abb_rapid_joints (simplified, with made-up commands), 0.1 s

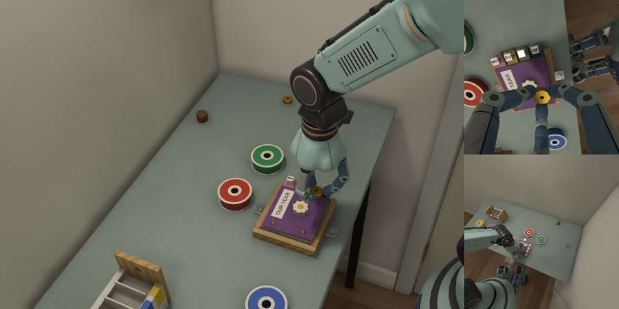R joints 41 -5 135 10 42 -162, 217 -198 100, 0 -1 -100, -40 92 -1, 20, tips 0 -17 146, 16 9 146, -16 9 146. Torso joints 168. Base. Camera 283 425 816, 9 -70 -70, -100 -5 -8
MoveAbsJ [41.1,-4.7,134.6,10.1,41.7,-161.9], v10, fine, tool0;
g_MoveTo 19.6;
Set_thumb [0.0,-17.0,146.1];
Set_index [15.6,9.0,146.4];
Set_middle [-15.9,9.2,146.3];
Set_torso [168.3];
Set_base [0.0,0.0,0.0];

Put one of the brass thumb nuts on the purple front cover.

MoveAbsJ [34.1,-5.5,135.6,9.5,40.7,-165.9], v300, fine, tool0;
g_MoveTo 4.6;
Set_thumb [0.0,-10.8,143.2];
Set_index [6.6,3.5,142.2];
Set_middle [-6.8,3.9,142.1];
